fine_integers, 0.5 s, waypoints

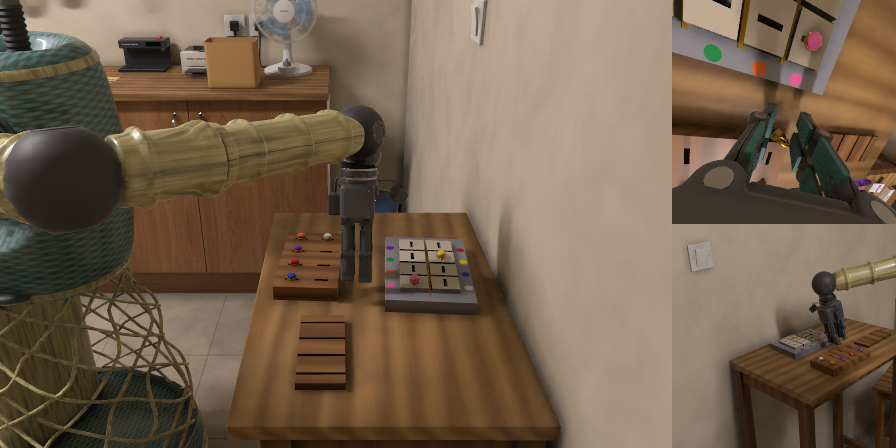R 735 -36 52, 9 -26 -96, 27 -92 27, 27. Camera 1008 -863 571, -32 84 -45, 94 35 0
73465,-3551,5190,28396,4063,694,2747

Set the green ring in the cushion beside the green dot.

79311,-11079,6418,29653,-2552,5958,2380
